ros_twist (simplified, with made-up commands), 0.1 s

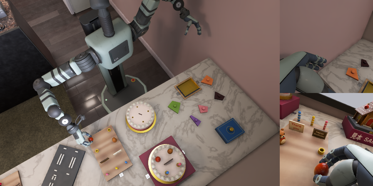R 403 -468 64, 22 40 -89, 87 -49 -1, 21, tips 13 23 104, 21 55 105, 5 57 105, -9 34 53. L 336 447 266, 59 -48 -65, -52 -84 15, 81, tips 13 10 103, 18 -89 104, 3 -89 105, -11 -90 102. Base. Camera 799 -333 1133, -37 25 -90, 64 77 -5

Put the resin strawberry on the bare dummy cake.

right_twist: {linear: {x: 0.068, y: 0.090, z: 0.129}, angular: {x: -0.03, y: 0.02, z: -0.44}}
right_gripper: {position: 0.006}
right_thumb: {thumb_x: 0.000, thumb_y: 0.000, thumb_z: 0.000}
right_index: {index_x: 0.000, index_y: 0.000, index_z: 0.000}
right_middle: {middle_x: 0.000, middle_y: 0.000, middle_z: 0.000}
right_ring: {ring_x: 0.000, ring_y: 0.000, ring_z: 0.000}
left_twist: {linear: {x: 0.000, y: 0.000, z: 0.000}, angular: {x: 0.00, y: 0.00, z: 0.00}}
left_gripper: {position: 0.081}
left_thumb: {thumb_x: 0.000, thumb_y: 0.000, thumb_z: 0.000}
left_index: {index_x: 0.000, index_y: 0.000, index_z: 0.000}
left_middle: {middle_x: 0.000, middle_y: 0.000, middle_z: 0.000}
left_ring: {ring_x: 0.000, ring_y: 0.000, ring_z: 0.000}
cmd_vel: {linear: {x: 0.000, y: 0.000}, angular: {z: 0.00}}
